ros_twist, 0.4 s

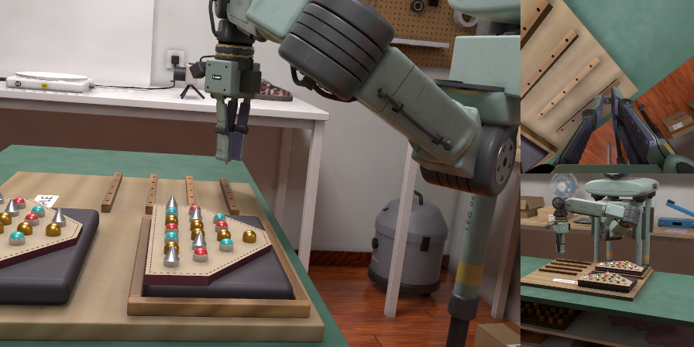R 571 -163 87, 0 0 -100, -67 -74 0, 13. Camera 671 789 258, -16 -96 -21, -99 15 9

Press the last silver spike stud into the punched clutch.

twist: {linear: {x: 0.004, y: 0.199, z: 0.042}, angular: {x: 0.00, y: 0.00, z: 0.00}}
gripper: {position: 0.000}
